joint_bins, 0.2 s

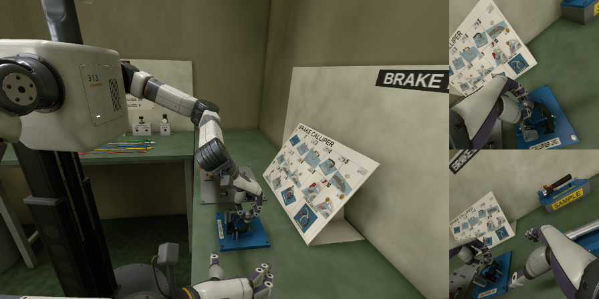R joints -2 40 -4 93 105 -37 6, 538 -264 84, 18 91 -36, 98 -20 0, 96, tips 15 -12 123, 21 106 124, 4 106 125, -13 107 122, -28 104 102. L joints 68 1 -92 80 32 -89 98, 561 -83 69, 0 0 -100, -96 -27 0, 14, tips 16 -32 124, 24 -62 126, 6 -60 126, -10 -40 63, -21 -40 57. Torso joints 790. Base. Camera 520 -575 474, -6 93 -37, 100 8 2

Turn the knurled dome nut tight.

128 128 128 128 128 128 128 255 128 128 128 128 128 128 128 128 128 128 128 128 128 128 128 135 151 120 145 138 185 64 1 128 127 128 128 130 128 128 129 128 128 128 126 129 127 127 128 128 128 128
